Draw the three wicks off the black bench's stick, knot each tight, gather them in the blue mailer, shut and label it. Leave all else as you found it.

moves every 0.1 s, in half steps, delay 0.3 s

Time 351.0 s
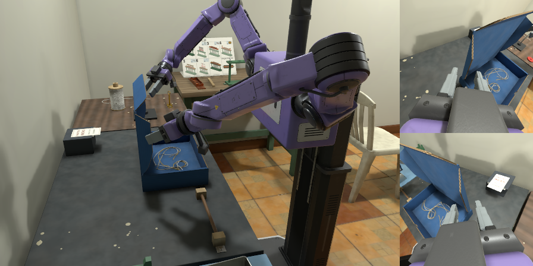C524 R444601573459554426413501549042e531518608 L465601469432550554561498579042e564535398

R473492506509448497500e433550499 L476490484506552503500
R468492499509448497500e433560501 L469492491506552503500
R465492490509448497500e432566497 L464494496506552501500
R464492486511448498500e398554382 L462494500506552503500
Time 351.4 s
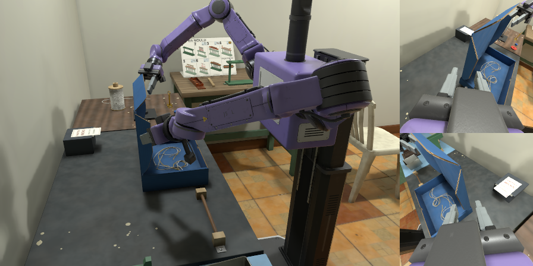C524 R441600575481558421403501524042e521523607 L463600465448547571580498560042e562544393

R464490482511446498500 L461492504508552501500
R468492474512450498500 L464492510508546503500
R477494458506462499500 L468494523506536503500
R490496450504474501500e468534438 L475496539504524503500
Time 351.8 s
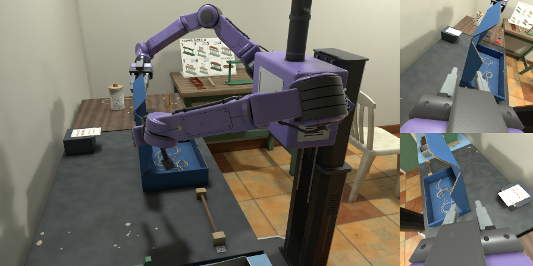C524 R435599575502562421400501499042e507530594 L457599465469545584593498536042e551550395

R503496448e491504466 L486496548
R512496451500494500500e507484483 L492496551
R514498454e513476494 L496498550500502500500
R515498456e516472499 L498500546
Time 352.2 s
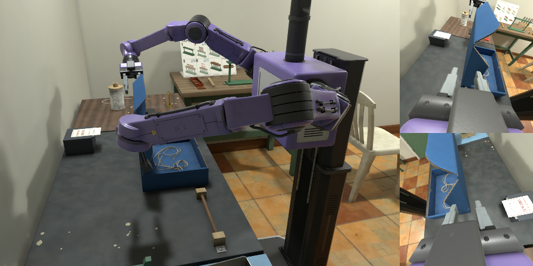C524 R432598568516565425402502481042e500538582 L452598469482542589598498521042e541553401

R517500460e518472499 L501500543
R519500469e518474501 L506500537
R518498477e516478501 L507500530
R515498482e514482502 L509498522
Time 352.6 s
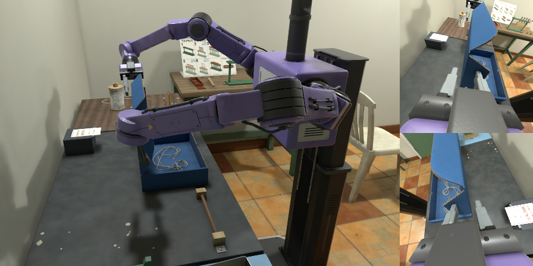C524 R435598562516564425402502480042e502534581 L452598476483542589598498519042e538552404

R511498484
Re507492497
hold
R504502487
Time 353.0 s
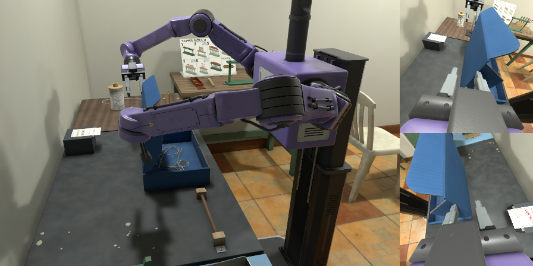C524 R437598560517565426402502480042e504532582 L453598478484543589598498519042e539551404

Re503496492
Re503494492
Re503494492
Re503494494
hold
R503502492e501498484 L500502512
R502502502e497502481 L504502503
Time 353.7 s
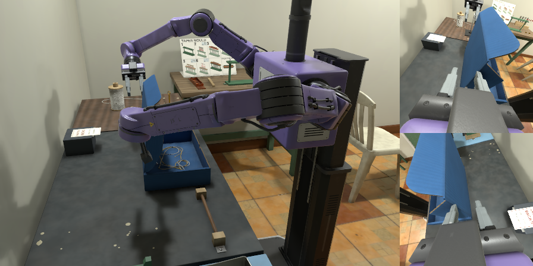C524 R437597560517565426402502479042e504531582 L453598478484543589598498518042e539551404

R499502518e493508483 L508502487
R494500537e486518488 L514500464
R491500553e481526491 L517500448
R490500559e481530495 L517500444
R492500549e482526497 L514500454
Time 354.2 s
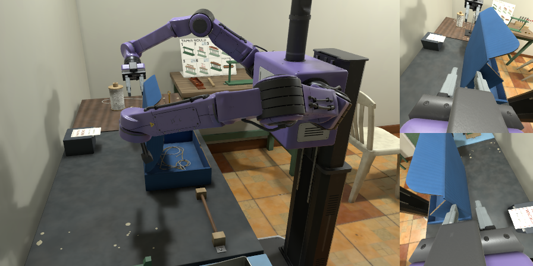C524 R437598561517565426402502479042e503532580 L454598477484542589598498519042e540551403

L509500469
hold
hold
hold
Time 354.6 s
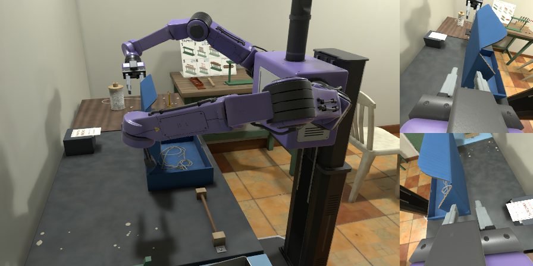C524 R436598569516564425402502480042e500536580 L456598470483542589598498520042e544552399

hold
R507502505496506501500 L509502497500494500500
R516504511491514503500e510484487 L519504495498486502500
R529508519485526504500e517472483 L534506491495474503500
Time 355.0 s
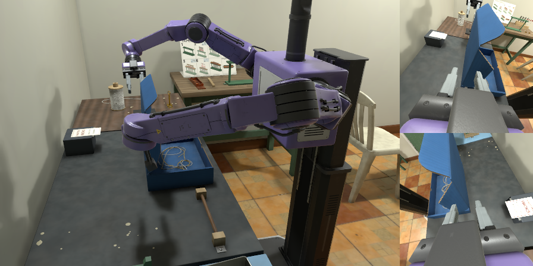C524 R436598570516564425402502481042e500537579 L457598468483542589598498520042e544552399

R542508527481536505500e525464484 L549508488495464505500
R549510532477542506500e530460493 L557510485493456505500
R551510535474546508500 L559512485493452505500
R546514528474546508500 L552512494493452503500
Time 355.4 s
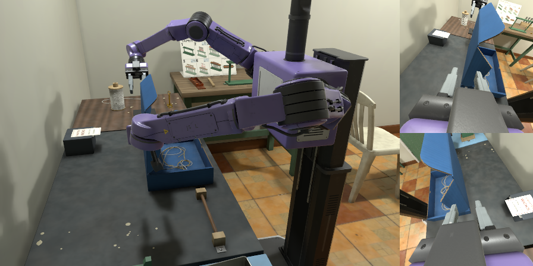C524 R439599572508560420400500490042e502534578 L460599467474544586596499530042e551550395

R540516517477548506500 L542512503496452501500
R532518503479548507500e527468494 L530514513498452500500
R526516492481548507500e524470488 L521514518498450500500
R525516486481550507500 L517516521498450498500
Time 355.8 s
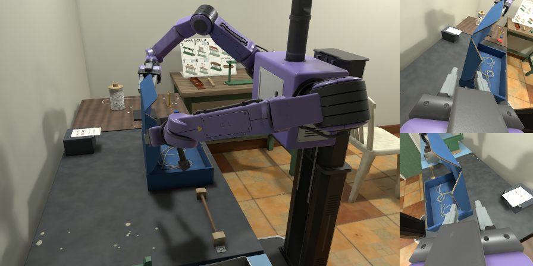C524 R446601577485549414401496515042e506528578 L468601466453545575585502552042e566548390

R523516485481550507500 L515516521498448498500
R521518485481550505500 L513516520498448498500
R517516483483550505500 L509516520498448498500
R506514477485550504500 L496514522498448498500
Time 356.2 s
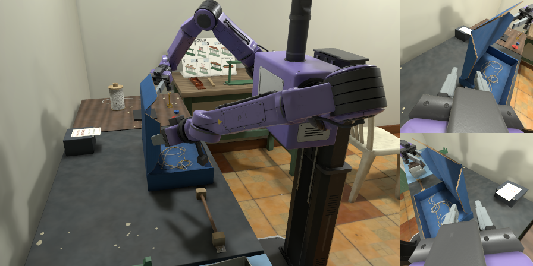C524 R450603575462539416408496540042e510524575 L471603469435546561569502572042e569541392

R495512469489552502500 L484514522500448498500
R482512465494552501500 L474512524500446500500
R476512462498554502500e525498411 L466512525502446500500
R474512461498554502500e534488431 L463510526502446500500
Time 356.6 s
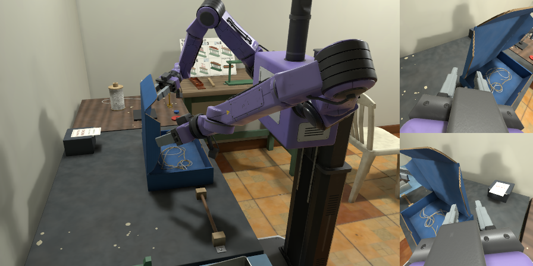C524 R451605572440531426422498562042e512522569 L472605472422548541548502588042e563532399

R476510462498554500500e544476457 L465508529502446500500
R485506465498554500500e552466480 L475506530502446500500
R495504469498554500500e553460497 L483504532502446502500
R503502472498556500500e552460505 L493502531502446502500
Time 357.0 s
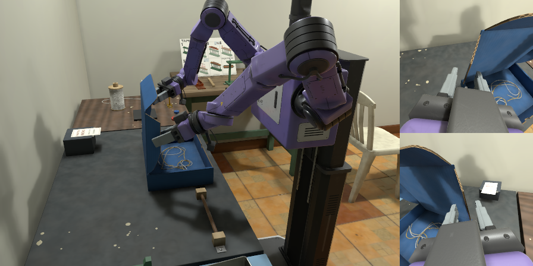C524 R447607566422529445442498581042e516521558 L466607476414548519522501598042e550525414

R509500473498554500500e550468494 L497500530502446502500
R509500471498552498500e545476485 L497500532502448500500
R509500467498550498500e539482482 L496500534500450500500
R508500463498544498500e528486488 L493500539500456500500
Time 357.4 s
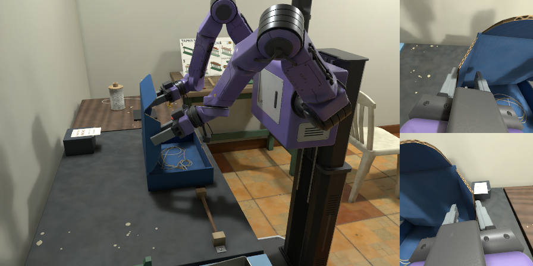C524 R447607561409528469467499594042e524515558 L464607480412547494494500600042e541522432

R508500461498536500500e519492497 L491500541500464500500
R506500464498526500500e507494505 L492500539502476500500
R505500472e500498510 L493500529500486500500
R503500482e498498510 L495500519
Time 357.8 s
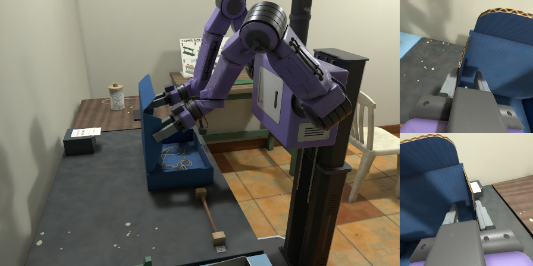C524 R448607556405529491490500600043e529513555 L463607485416547473470500595042e535522447

L498500512500498500500
R501500494500500500500
hold
hold
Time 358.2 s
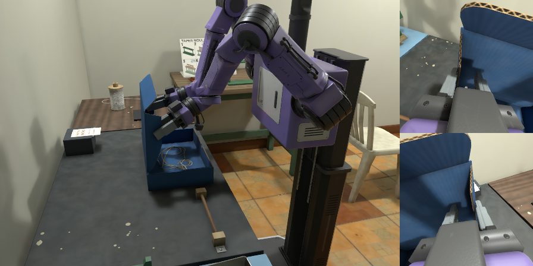C524 R449608553404529498498501600043e529512557 L462608488418547467463500593043e533523452

hold
hold
R497500506500494502500 L498498498500506500500
R496498513500488502500 L500498490500512500500
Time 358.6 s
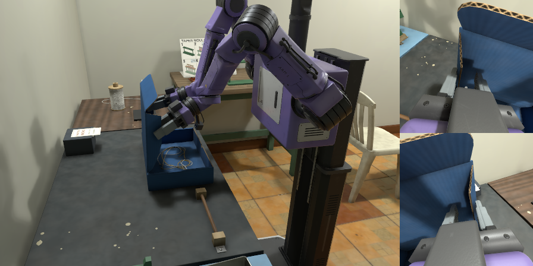C524 R449608553404529498498501600043e529512557 L463608489418547467462499593043e533523453

R493498527502478502500 L504498476500524502500
R494500537502468502500 L508500467500536502500
R497500544502458502500 L513500460498544502500
R499502544502454502500 L515502458498546500500
R502502539502458500500 L514500464498542500500
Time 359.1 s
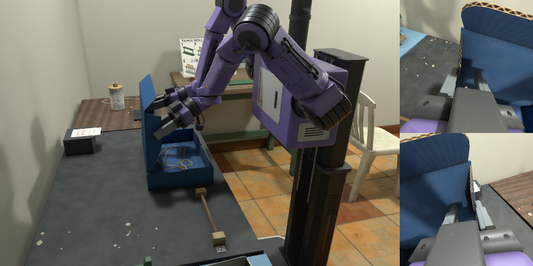C524 R448608555405529492492500600042e527512560 L463607487416546472468500595042e535522448

R503502531502466500500 L514502474498534500500
R503502521 L511500484500522500500
R502500511500488500500
R501500504
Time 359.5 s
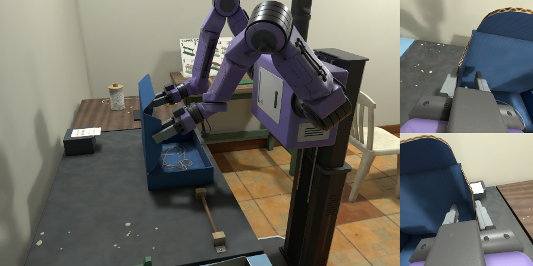C524 R447608561408528472470499595042e524513570 L464608481412546491490500600042e540521434

hold
hold
hold
R501498496500506498500 L499500504500494498500
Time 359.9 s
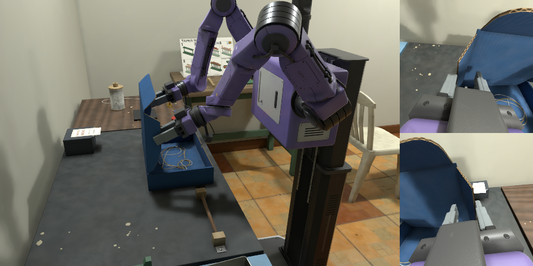C524 R448608563411528465463499593042e523513573 L466608480411546497497500600042e542521431

R501498492501514496500 L499498508501486496500
R503498484501524494500 L497498516501474494500e480498545
R504498478501534494500 L498498522501464494500e475498565
R507498471499540496500 L497498530501458496500e469502580
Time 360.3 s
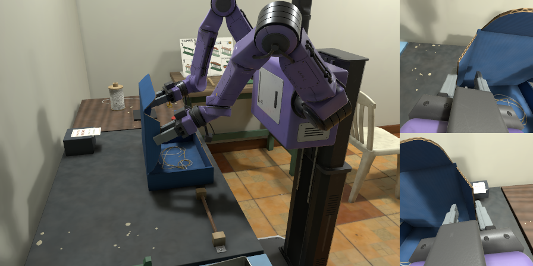C524 R448608563410528467465499594042e524513572 L466608480412547496495500600042e541521432

R508500465498542498500 L496500538500456498500
R508502461500538498500e526500441 L491500543500462498500
R505502456500530498500e518500466 L489500545500470500500
R501502456e509500483 L483500544
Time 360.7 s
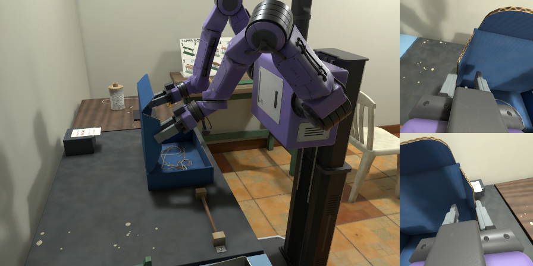C524 R448607559406531484483500599042e528511562 L465607483415549479476500597042e537521442

R497502459e504502488 L482500538500490500500
R493500466500504500500e500502490 L481500529
R492500474e499504492 L484500522
R495500483
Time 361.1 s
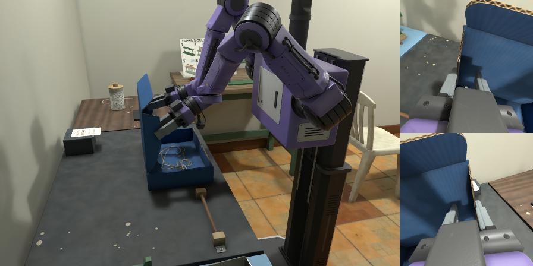C524 R449607553405531497496500600043e530512557 L463607490419549468463500593043e534523453

hold
hold
L498498502
hold
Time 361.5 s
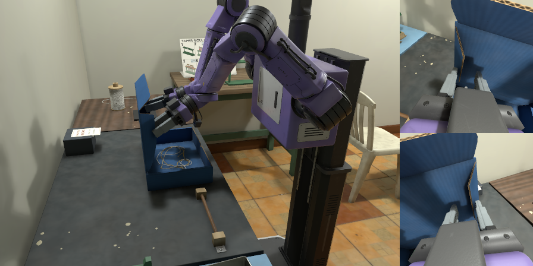C524 R448608550405531498498500600043e530512556 L461607492419549467462500592042e533524455

hold
hold
L500500500
hold
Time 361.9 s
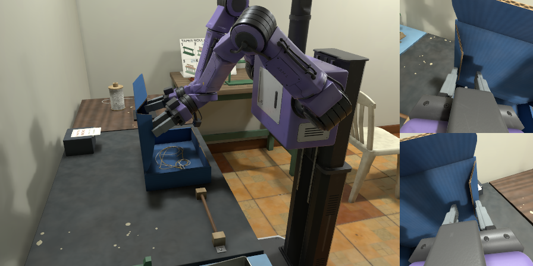C524 R448607550405531498497500600043e530512556 L461607492419549467462500593042e533524455

hold
R503500507500498500500 L505500495
R506500515 L512500488500502500500
R507500530500492500500 L518500477500508500500
R508500540500484500500 L524500467500516500500
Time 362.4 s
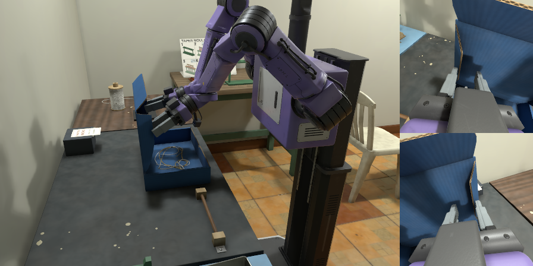C524 R448607550405531497497500600043e530512556 L461607492419549467462500593042e533524454

R507500544500474500500 L523500459500526500500
R505500545500464500500 L521500457500534500500
R501500545500460500500 L519500459500540500500
R499500542500458500500 L517500460500542500500
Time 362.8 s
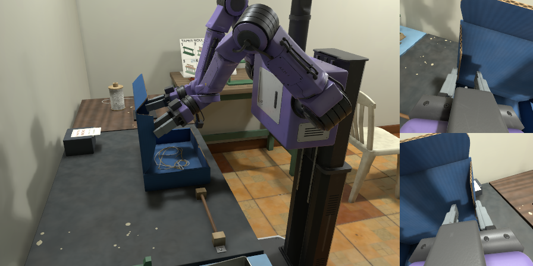C524 R449607554405531493493500600042e529511561 L463607489418549471467500594042e535522449

R498502536500462500500 L514502466500538500500
R499502528500470498500 L510502473500530500500
R501502518 L507502483
hold
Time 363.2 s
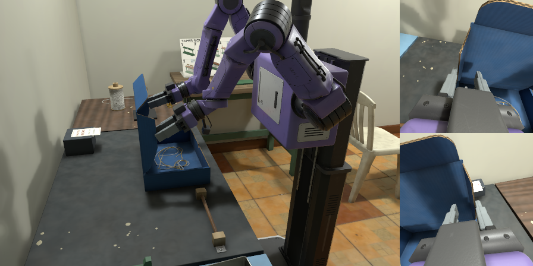C524 R449607560408531474473500596042e526511573 L466607483413549488486500599042e540520435

R501500504502496500500
R500500500
hold
hold
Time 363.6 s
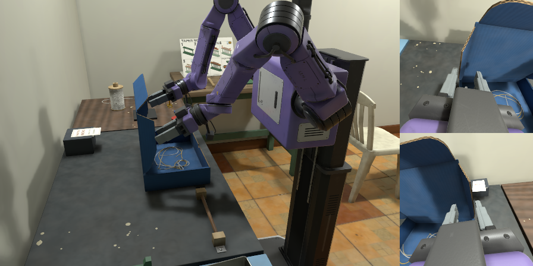C524 R449607563412532465463500593042e526511578 L467607480413549497496500600042e543521430

R500498502500492500500 L501498496500508498500
R499494508500484498500 L501494492501518496500
R498490514499470496500 L502490486501532496500
R497488520501460494500 L503488482501542494500
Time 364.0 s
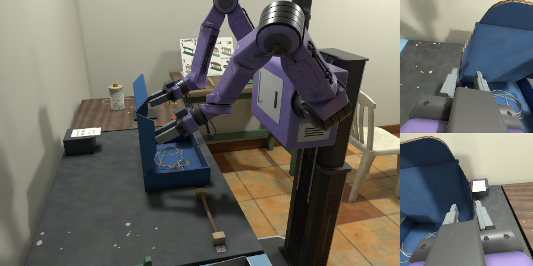C524 R449607563412531464462499593042e526511579 L467607480413549497497500600042e543521430

R498486522501452492500 L504486478503548494500
R498486526503448492500 L504486476503550496500
R497486530508448489500 L504486474502552498500
R495488532510448487500 L505486472504552501500
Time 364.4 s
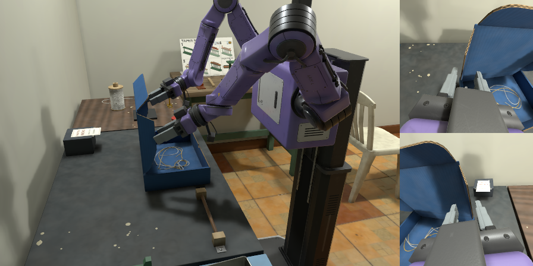C524 R448606565420533450447501585042e527512587 L467606478415551513515500599042e549522418

R491486531514448486500 L503486470504552503500
R489488529514448486500 L503486470504552503500
R486488524516448486500 L497486471503552505500
R482490521516448488500 L490488474503552505500
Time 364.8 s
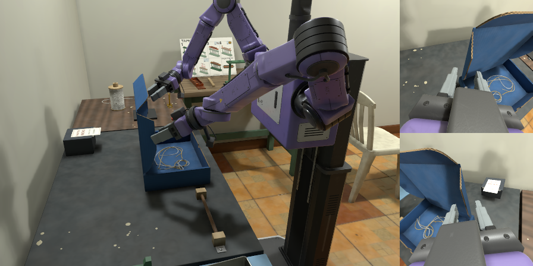C524 R447603570438539432426501567042e527513593 L468604474422551536541498591042e559529404

R479490519516448490500 L485488477504552503500
R475490514513448492500 L482488477504552503500
R474488512513448494500 L479488478504552503500
R472488510515448494500 L479488480506552503500
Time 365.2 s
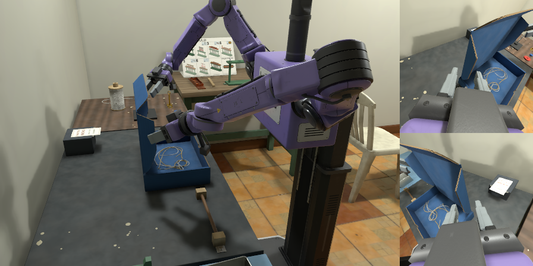C524 R445602573461548422411501545042e522517594 L467601470433548556563498577042e564537396

R471488503515448496500e441548486 L476490486506552503500e458540495
R470490497515448496500e435554467 L473490493506552503500
R469492489514448498500e431560452 L468490499506552503500
R468492483514448498500e432566448 L465492504506552503500
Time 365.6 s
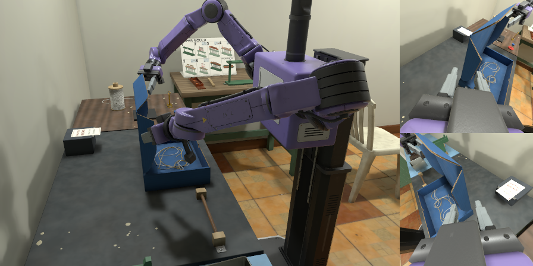C524 R441600575485555418402502520042e514523595 L463600467450546573582497558042e561544393

R471494477514452500500e433570436 L465492513506548501500
R476494472512458500500e442570423 L466494519504542501500
R484496459508470501500e458554420 L472494532504530501500
R494496448504482501500e477530429 L477496543502520500500
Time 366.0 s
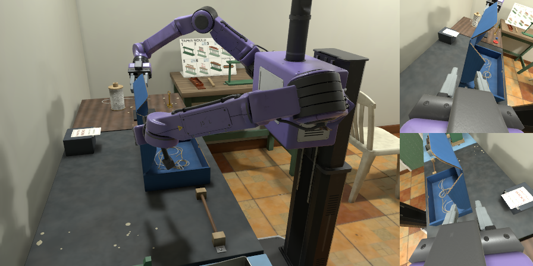C524 R436598573507562421400502493042e504532587 L458598467470544585594497534042e550548396

R505496444 L486498548
R512498449500496500500 L492498549
R517498456 L498498548
R516498462 L501500543
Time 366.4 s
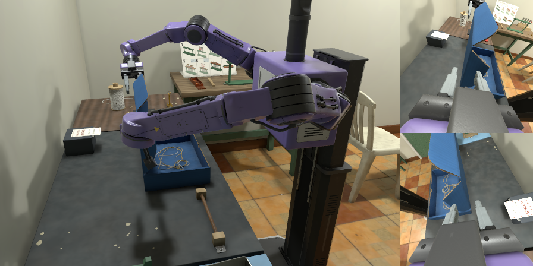C524 R434598567517564425402503480042e499539576 L454598472483542589598497521042e541550402

R515498470 L502500535
R514500478 L506500525
R512500486 L505498517
hold
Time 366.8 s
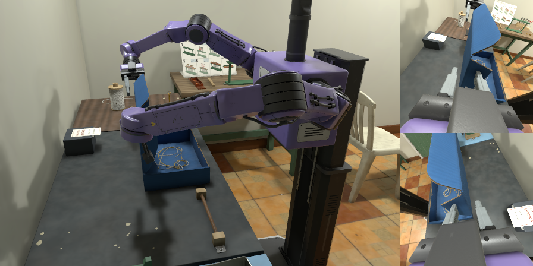C524 R436598561518565426402503479042e500536571 L454598478483543589598497520042e539549404

hold
R500500498
hold
hold
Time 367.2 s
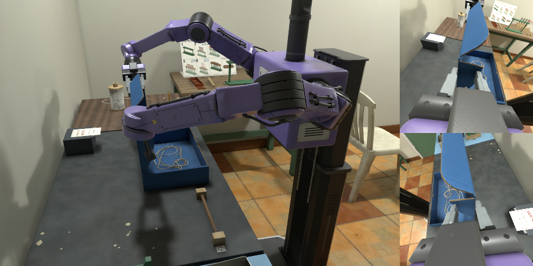C524 R438598559518564425402503479042e501535570 L454598480483542589598497520042e539549404

hold
hold
R506502499499500506496 L505502505499498506496
R514504500498500514500 L513504510498498514500
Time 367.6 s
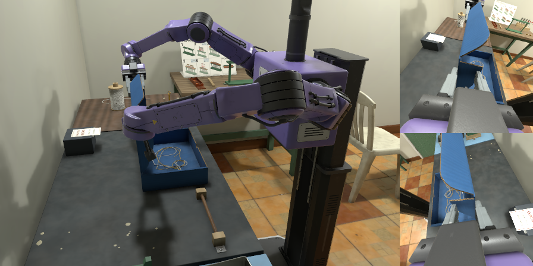C524 R438598559518564425402503479042e501535570 L454598480483542589598497520042e539549404

R530508501494500525500 L528510517495500528500
R546512504492500537500 L543512519492500537500
R562516506491500545500 L559516522491500545500
R569522509490500549500 L567520521490500549500
R571528512490500551500 L570526520490500551500
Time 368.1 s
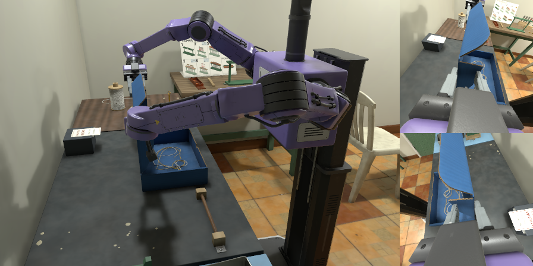C524 R440599559513564424402495479039e504531568 L456599482479542588598504521039e542549402

R571534512490500551500 L570532518489500553500
R567540513489500553500 L566538517489500553500
R565544513489500553500 L564544517487500553500
R561548512490500551500 L561548514488500551500
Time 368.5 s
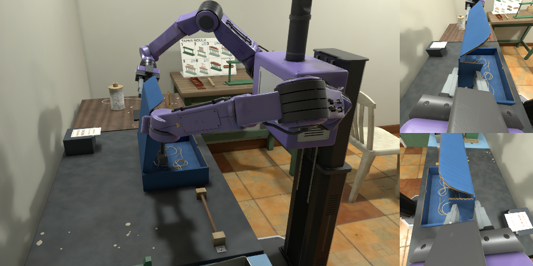C524 R449602561497561421407470480039e512522568 L466602484469540586593530520039e551552394

R557552511490500551500 L557550513488500551500
R553554511490500551500e502500571 L553554513490500551500
R549556510492498549500e495510578 L549554512490500551500
R541550509498494546500 L541552507490500547500
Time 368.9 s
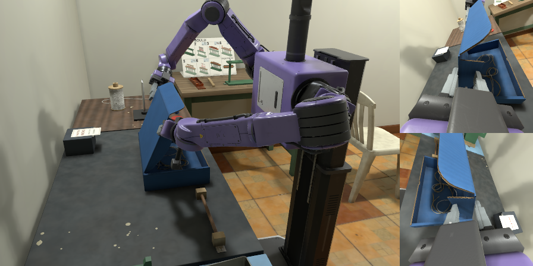C524 R459608563481553418419445483039e516518575 L475608486458535584582555517039e559562388

R533544508507490542500 L536546504491500541500
R525536508516482537500 L527538496493500531500
R517528509525478533500 L522532491494500525500
R511522508532474528500 L518526487497500520500
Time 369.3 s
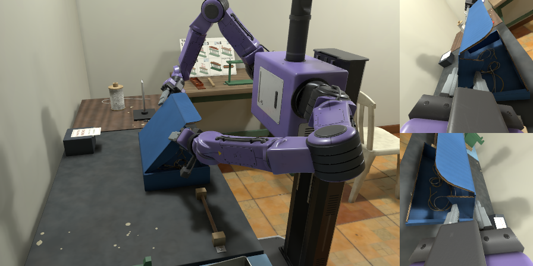C524 R466616564470544415435425484039e516519586 L483616488450528582565575514039e566576385

R509518510536472526500 L514524486497500518500
R505514509539472525500 L513520484497500516500
R505512509539474523500 L511518482498500514500
R503510507535478520500 L509516469498498512500
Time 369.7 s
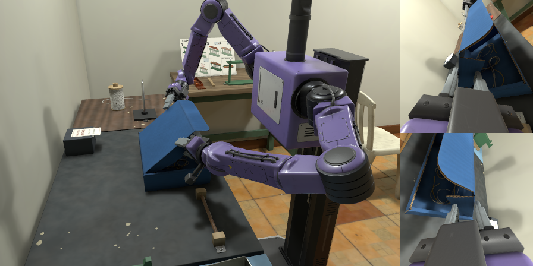C524 R469620566471549418452418468039e516519586 L486620487447523582554583511039e571585384

R503508505530482515500 L507512459
R501506504521488509500 L503502448496498501500
R502504502513492506500 L499490447495500493500
L498476465493500483500
